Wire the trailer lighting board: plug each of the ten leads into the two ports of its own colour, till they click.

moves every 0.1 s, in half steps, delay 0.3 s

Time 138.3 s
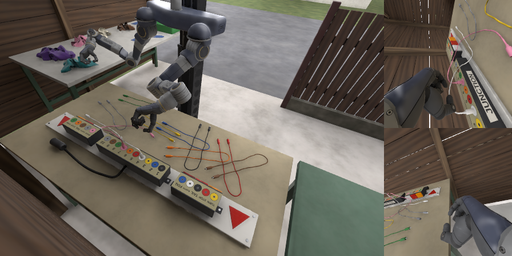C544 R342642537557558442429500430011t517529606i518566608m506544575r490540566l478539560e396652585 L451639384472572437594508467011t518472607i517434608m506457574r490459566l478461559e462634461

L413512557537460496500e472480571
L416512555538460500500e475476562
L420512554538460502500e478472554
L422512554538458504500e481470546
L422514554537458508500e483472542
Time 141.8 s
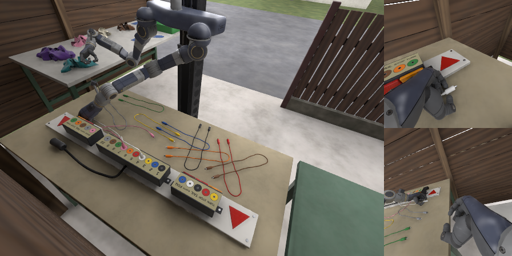C544 R342642538557558442429500430011t517529606i518566608m506544575r490540566l478539560e397652585 L362678443466589530568501573010t518472607i518436607m506457574r490459566l478461559e450629504

L502504500i501505500
Lt500498500i501505500m500499501
Lt499498500i500505500
Lt500501499i500502499
Lt500496497i501505496m500499499r500500498l501500499
Lt501491495i502508494m500500497r500500497l501500497
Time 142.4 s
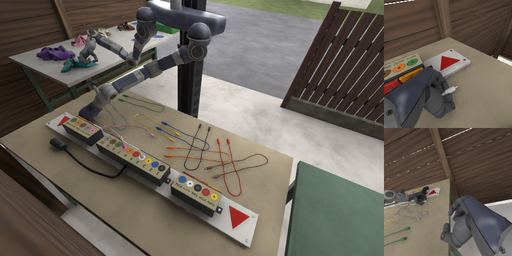C544 R342642537557558442429500430011t517529606i518566608m506544575r490540566l478539560e396652585 L362679443466589530568501573003t518467607i519441608m506457574r490459566l478461559e450629504

Lt501490495i502509495m500500497r500500497
Lt501491497m500500497r500500497l500500497
Lt501491497i502510496m500500497r500500497
Lt501490496m500500497r500500497l500499498
Li501511494m500500497r500500497l501499498
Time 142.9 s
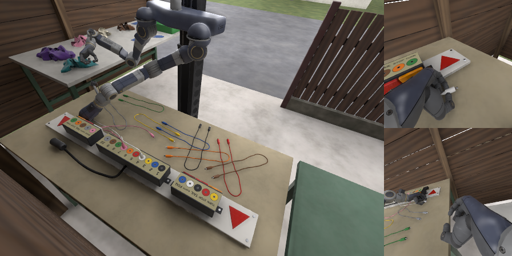C544 R341642537557558442429500430011t517529606i518566608m506544575r490540566l478539560e396652585 L362679443466589530568501574000t518465605i519443607m506457571r490460564l479460557e450629504

Lm500500497l500499498
Lm500500497r500499497l500499498
hold
Lm500499498l500499498
Lt503490495r499499499
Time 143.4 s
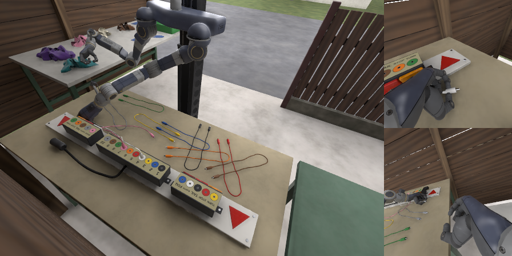C544 R341642537557558442429500430011t517529606i518566608m506544575r490540566l478539560e396652585 L362679443466589531568500574000t518465606i525444608m507457566r490460559l479459553e450629504

hold
L504496500
L504474500t503490495i496511493m500499499r500499499e491484505
L502442500500500500500t503491496i495509494
L500410502496504496500t503495497i497506496r500499499
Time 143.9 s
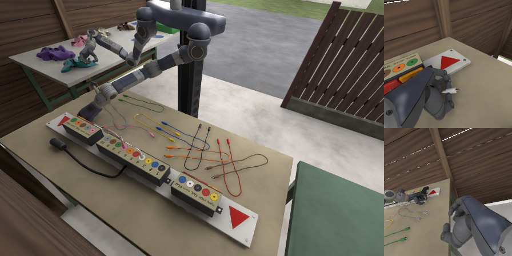C544 R341642537557558442429500430011t517529606i518566608m506544575r490540566l478539560e397652585 L362679443466589531568500574000t518465606i525444608m507456563r490458557l478458551e450629504

L502390500493508491500t502496498i501503498
L513380493489510489500i501504498e478446500
L530382483485512486500t500495497i501506497e478446496
L558404468483514486500t500493497i501507496e485462490
L584434453482514484500t500492496i501508495e491480487
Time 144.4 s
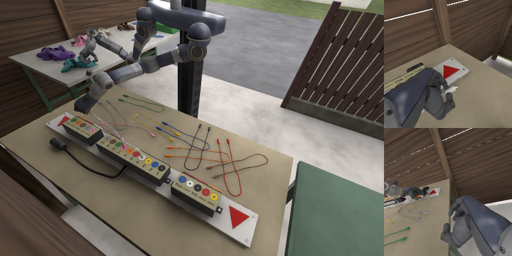C544 R341642537557558442429500430011t517529606i518566608m506544575r490540566l478539560e397652585 L362662443470591529570500572002t520466606i518443608m506455562r490457556l478458551e446621506

L599464442482516484500t501491496i502509495
L605488439480518482500t501490495i502510494
L607498439478518482500
L609500439476518483500t501489495i502511494e505522474
L609500441474520483500e507522475
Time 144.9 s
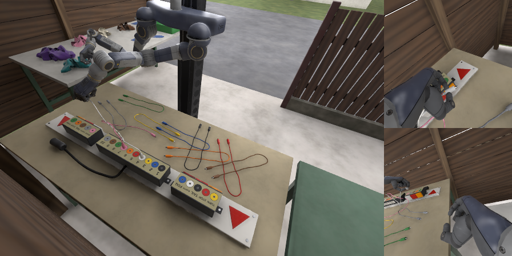C544 R342642537557558442429500430011t517529606i518566608m506544575r490540566l478539560e397652585 L380640433486598517578501562001t519465606i519443607m506455562r490457556l478458551e443614504

L607502441472522483500t501491496i502510495e509528469
L607500441471522485500t501492497i502509496e512530465
L609500441469520485500t500496499i501506498e514532463
L609502441469520487500i501506497e518534464
L607502443469522487500e521536458
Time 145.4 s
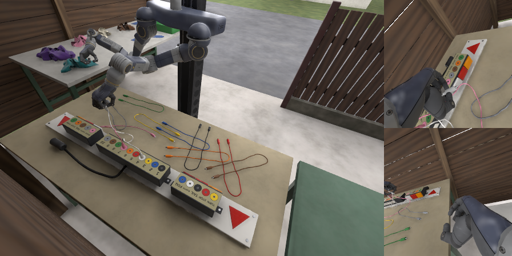C544 R341642537557558442429500430011t517529606i518566608m506544575r490540566l478539560e396652585 L409640416503600494588500547001t519465606i519443608m506455562r490457556l478458551e445620496

L609502441467522488500e525536454
L609504441467520490500e527534453
L611502442469520493500e530530449
L611502442469520493500e535528441
L611502442468520495500e539526438
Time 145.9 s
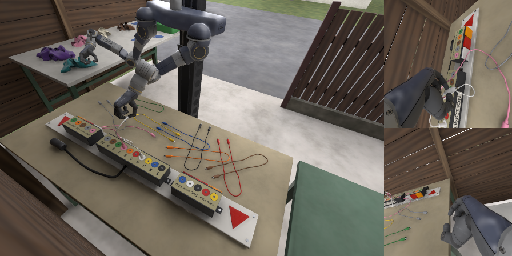C544 R341642537557558442429500430011t517529606i518566608m506544575r490540566l478539560e396652585 L438640399511592463596500528002t519466606i519443608m506455562r490457556l478458551e450630486

L611504442468520495500e541522434
L613504440468520497500t501494497e546514429
L613504440470518499500t501495498e550508425
L613504438472516499500e557502422
L611504438474516499500t499494498e565496419
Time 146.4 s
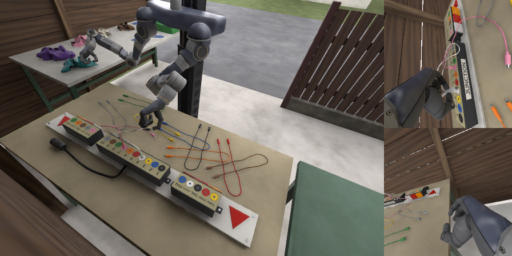C544 R341642537557558442429500430011t517529606i518566608m506544575r490540566l478539560e396652585 L468640382506577436600500510002t519466606i519443608m506455562r490457556l478458551e460637470

L610504433474516501500e571488417
L605502427476514501500e577482420
L586502413480512502500t501494497e578472426
L563504400482510502500i501507496e576464434
L529512397488506503500t501492497i501508496
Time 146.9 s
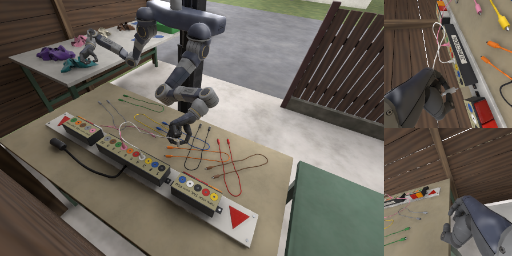C544 R342642537557558442429500430011t517529606i518566608m506544575r490540566l478539560e396652585 L497641364495558418600500493002t517466607i519443608m506455562r490457556l478458551e477637448

L502524406492504501500t502491496i502509495
L489534432t502490495i502510494
L490538465t502489494i502511493
L491524487t502488494i502512493
L496508498t502490495i502511494
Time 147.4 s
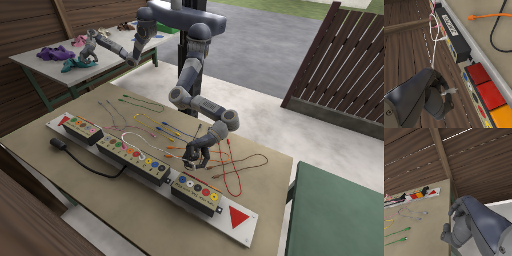C544 R342642537557558442429500430011t517529606i518566608m506544575r490540566l478539560e396652585 L510644337486546412599501484001t517466606i519444608m506455562r490457556l478458551e496629432

Lt501493497i501507496
Lt501494498i500506497
Li501506497
Lt501494497
hold
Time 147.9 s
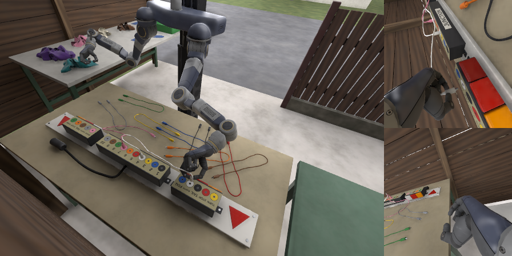C544 R342642537557558442429500430011t517529606i518566608m506544575r490540566l478539560e396652585 L509649332486545412599500485001t517466606i519444608m506455562r490457556l478458551e498629431

L500498502
hold
L500500502
hold
hold
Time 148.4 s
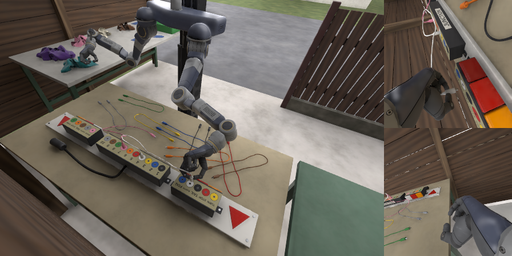C544 R342642537557558442429500430011t517529606i518566608m506544575r490540566l478539560e396652585 L509649332486545412599500485002t517466606i518444608m506455562r490457556l478458551e498629431

L502498502
L500500502500500504500
L500506504497500510500
L500512504493500511500
L498512504493500513500
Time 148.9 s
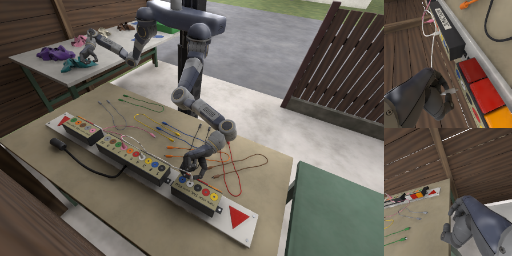C544 R342642537557558442429500430011t517529606i518566608m506544575r490540566l478539560e396652585 L508649332486545412599500485002t517466606i518444608m506455562r490457556l478458551e498629431

L498510504495500511500
L502508502
L502506502
L502506502
L502506500
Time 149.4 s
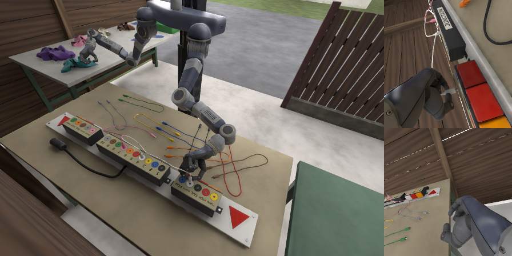C544 R342642537557558442429500430011t517529606i518566608m506544575r490540566l478539560e396652585 L507652333482539410598509484002t517466606i518444608m506455562r490457556l478458551e498631432

L502508500
L500508502506500499500
L502510502521502496500t502493497i502507496
L502508502533504495500t502492497i501508496
L502508502537504496500t503491496i502509495e518468478
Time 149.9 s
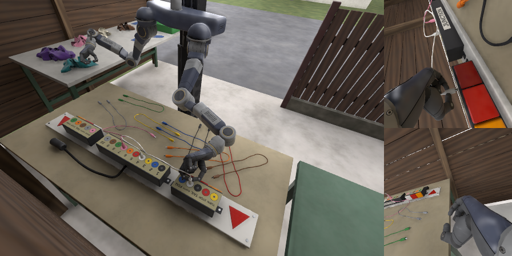C544 R342642537557558442429500430011t517529606i518566608m506544575r490540566l478539560e396652585 L508653333482539410598510484002t516466606i518444608m506455562r490457556l478458551e498631433

L502508502529502495500t503490495i502510494
Lt503488494i502512493
Li502513492
L502504502502500500500
Lt504487494
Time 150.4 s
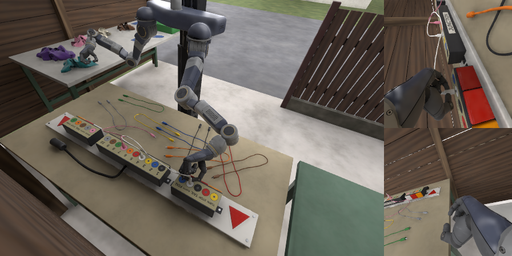C544 R342642537557558442429500430011t517529606i518566608m506544575r490540566l478539560e396652585 L507655333482560422598510484002t516466606i519444609m506455562r490457556l478458551e502626429

hold
hold
L502504500501500508500t505480488i505520486m500500501r500500501l500500501
L506506499502500514500t506472480i507526477
L506508499503500512500t506471479i507527476
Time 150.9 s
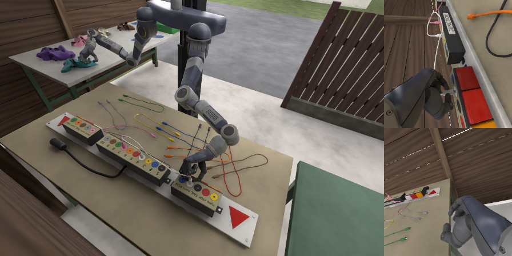C544 R342642537557558442429500430011t517529606i518566608m506544575r490540566l478539560e397652585 L508656334482561423598510485002t515466606i518443609m506455562r490457556l478458551e502626429

L502512500r500500499
L502516500l500500499
L502520502
L500522502
L500522502
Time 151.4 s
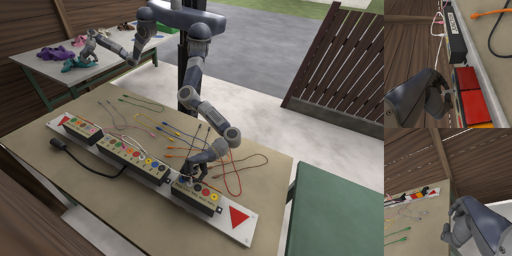C544 R342642537557558442429500430011t517529606i518566608m506544575r490540566l478539560e396652585 L508656333478560423597517485001t515464606i518442610m506455563r490457557l478458552e505625428

L500522502
hold
hold
L500512502
L498504504
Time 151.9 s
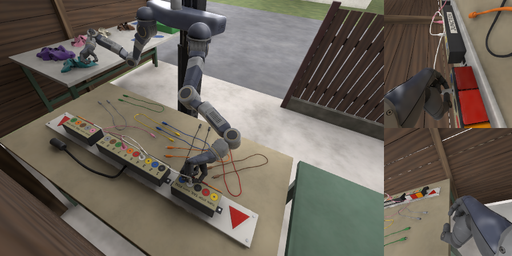C544 R342642538557558442429500430011t517529606i518566608m506544575r490540566l478539560e396652585 L508657333478560423597517485000t514462605i518441610m506455563r490457556l478458551e506625428

L498500504
L498498504
L498496504
Li508530474m500500499
hold
hold
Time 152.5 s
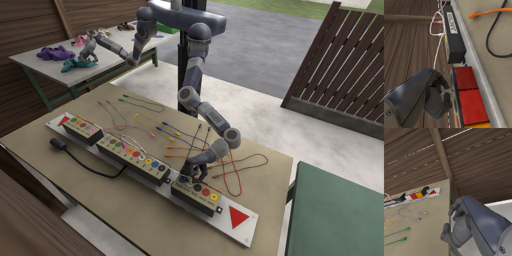C544 R342642537557558442429500430011t517529606i518566608m506544575r490540566l478539560e396652585 L508657333478561424597517485000t514463605i518442610m506455563r490457556l478458551e505625428

hold
hold
hold
hold
hold
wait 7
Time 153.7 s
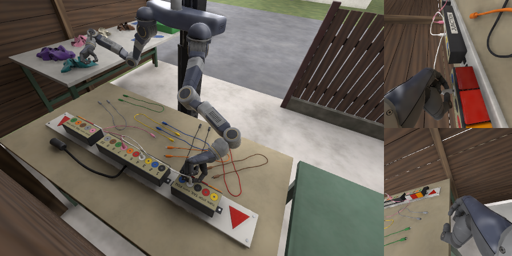C544 R342642537557558442429500430011t517529606i518566608m506544575r490540566l478539560e396652585 L508656333478560423597517485000t514463606i518442610m506455562r490457556l478458551e505625428

hold
hold
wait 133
L499504506492502497500
L501506508482502496500
L501510508486500498500
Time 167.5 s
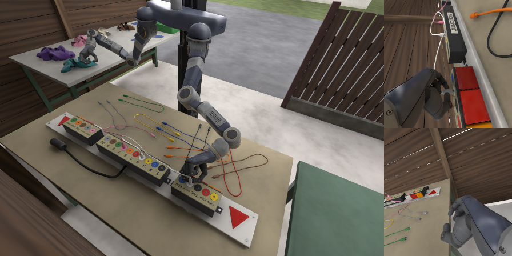C544 R342642537557558442429500430011t517529606i518566608m506544575r490540566l478539560e397652585 L508656333478560423597517485000t514463606i518442610m506455562r490457556l478458551e505625428

L500516504
hold
hold
L500514502
hold
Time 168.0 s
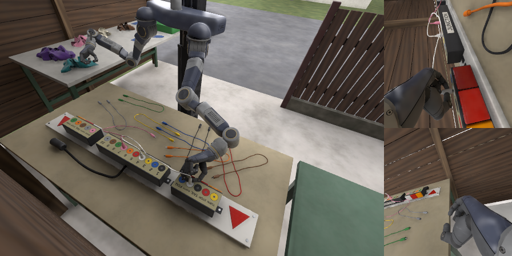C544 R342642538557558442429500430011t517529606i518566608m506544575r490540566l478539560e397652585 L508657333478553418598514483000t514463605i518441610m506455562r490457556l478458551e503628430

hold
hold
hold
hold
hold
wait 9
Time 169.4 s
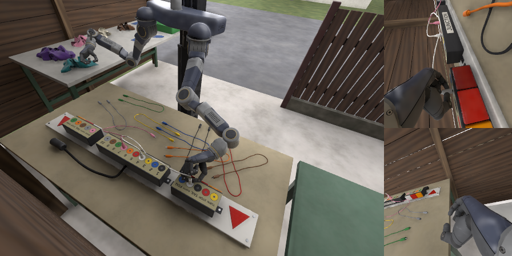C544 R342642537557558442429500430011t517529606i518566608m506544575r490540566l478539560e396652585 L508657333478554418598514483000t514463605i518441610m506455562r490457556l478458551e503628430

hold
hold
hold
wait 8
L502512504
L502516504
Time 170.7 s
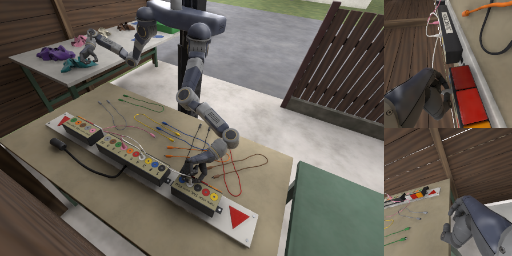C544 R342642537557558442429500430011t517529606i518566608m506544575r490540566l478539560e396652585 L508658333478554418598514483000t514463605i518442610m506455562r490457556l478458551e503628430

L502518504
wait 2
L502510504
L502504504
L502500504
L502496504
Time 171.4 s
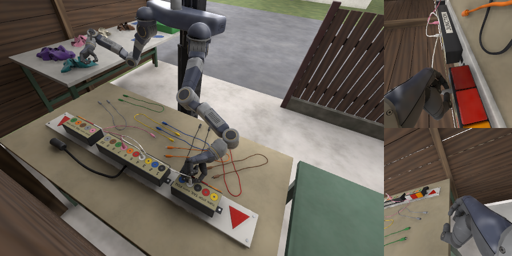C544 R342642538557558442429500430011t517529606i518566608m506544575r490540566l478539560e397652585 L508658333478553418598514484000t514462605i518441610m506455562r490457556l478458551e504628430

hold
hold
Lt507476483i507528477m500500501r500500501l501501501
Lt505487492i503516488m500501505r500500503
Lt504502499i501499496m500503508r500502508l501503505
Lt503509502i499493498m500501507r500502505l501502508
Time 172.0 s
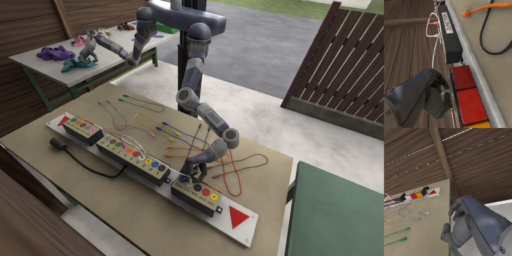C544 R342642537557558442429500430011t517529606i518566608m506544575r490540566l478539560e396652585 L508658333478554419598514483000t514463606i518442610m506455562r490457556l478458551e503628430

Lt502510502i498492498m500500506r500501504
Li498493500m500499504r500500503
Lt500502499i499498500m500500503
Lr500500502
R511500491 L503488512t500499499i500501500r500500502
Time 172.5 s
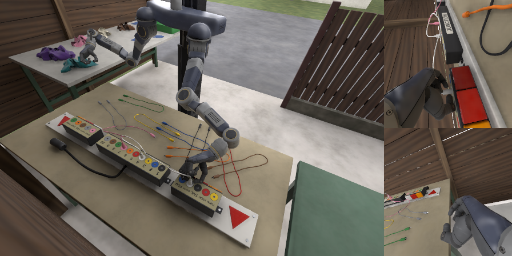C544 R342642537557558442429500430011t517529606i518566608m506544575r490540566l478539560e397652585 L509657334478554419598514483011t518472607i518435607m506457572r490460563l479461559e503628430

R529502471502500502500 L509472529
R552506447 L517452544e471498505
R572506429504498504500 L522432553502500498500
R585506417506498505500 L519428550510496497500
R590508409505498507500 L511442543523488496500
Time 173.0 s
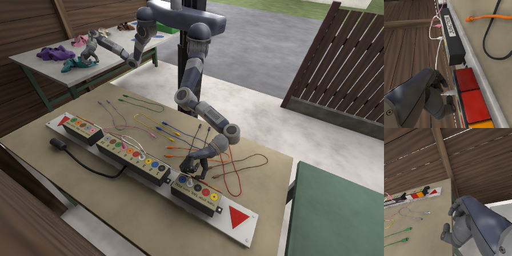C544 R346643533557559442429500430011t517529606i518566608m506544575r490540566l478539560e398654584 L510653338478554419598514483012t518472606i517434608m507457574r490460566l479461559e501629431

R591508407505498507500 L501460542535482496500
R591508407507498507500 L497472546545478495500
R590508409507498507500 L495478548551476497500
R590508409507496509500e542512480 L493484546550474499500
R592508409507496509500e532508485 L491492541550474503500
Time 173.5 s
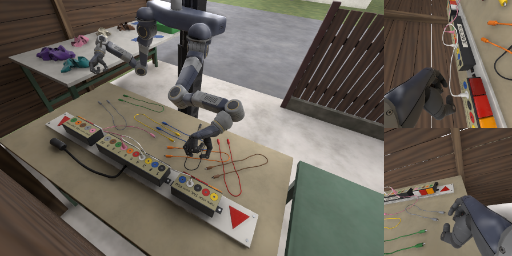C544 R369645509554565447430500429011t517529606i518566608m506544575r490540566l478539560e413663574 L513640351488570429599513496012t518472606i517434608m507457574r490460566l479461559e494626431

R592508409507498509500e522504486 L492496539552474506500
R590508409509498509500e503500488 L492498537551474508500
R590508409509498509500 L492500535549474511500e491466489
R590508409507498509500 L494502536549474513500e477438485
R590508409507498511500 L494502536549476515500e473418485
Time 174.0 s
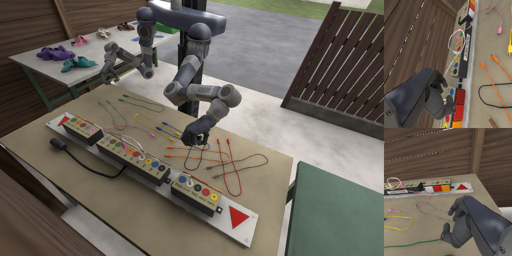C544 R394648484550573454432500427011t517529606i518566608m506544575r490540566l478539560e424666568 L511638364499595468596509526012t518472606i517434608m507457574r490460566l479461559e489621430

R588508409509498511500 L492502535546476519500e481412486
R589508407509498509500 L494504538546476521500e495424487
R589508407507498509500 L496506538546476523500e507436489
R591508407507498509500 L498508540544474525500e515438488
R589510407507498509500 L497508542541474527500
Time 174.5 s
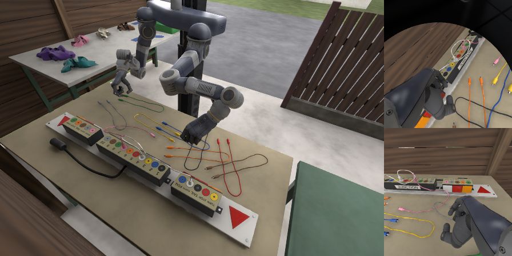C544 R419651459544581462434500425011t517529606i518566608m506544575r490540566l478539560e411663560 L509639375486598512586506551012t518472606i517434608m507457574r490460566l479461559e484605427

R587508407505498509500 L497508546539476530500
R587510407505500507500 L497508550539476532500e535440490
R586514409505500507500 L496508554535476532500e537440492
R578530416503500506500 L494508554529480529500e533464494
R564552428504500504500 L493508548521484524500e529476495
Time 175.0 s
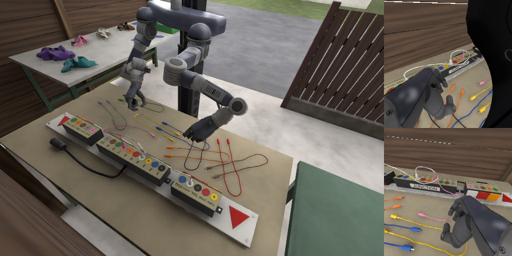C544 R444653433538587468436500423011t517529606i518566608m506544575r490540566l478539560e402651530 L506641387455579541570502572012t518472606i517434608m507457574r490460566l479461559e488590424

R541566452 L494506534514490516500e518484498
R517564478 L496500518
R498546496
R494520501 L500498502
hold
